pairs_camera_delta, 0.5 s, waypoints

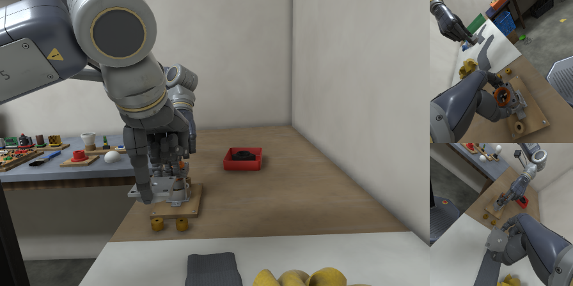R -90 59 409, 6 96 26, 4 -26 96, 34, tips 16 13 125, 16 79 126, 6 45 63, -10 43 56, -22 42 51. L -95 60 691, 6 96 26, 2 -27 96, 52, tips 15 -15 125, 24 -81 125, 6 -82 125, -10 -42 56, -22 -42 51. Base. Camera 326, -6 -96 -26

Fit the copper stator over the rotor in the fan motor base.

R: position x=+0 y=+0 z=+0 grip=-15 thumb thumb_x=+2 thumb_y=+30 thumb_z=-6 index index_x=+2 index_y=-30 index_z=-7 middle middle_x=+0 middle_y=+0 middle_z=+0 ring ring_x=+0 ring_y=+0 ring_z=+0 little little_x=+1 little_y=-1 little_z=+0 | L: position x=+1 y=+11 z=+3 grip=-15 thumb thumb_x=+4 thumb_y=-36 thumb_z=-10 index index_x=-3 index_y=+20 index_z=-3 middle middle_x=-1 middle_y=+19 middle_z=-4 ring ring_x=+0 ring_y=+0 ring_z=+0 little little_x=+0 little_y=+0 little_z=+0 | base forward=+0 left=+0 turn_left=+0.0
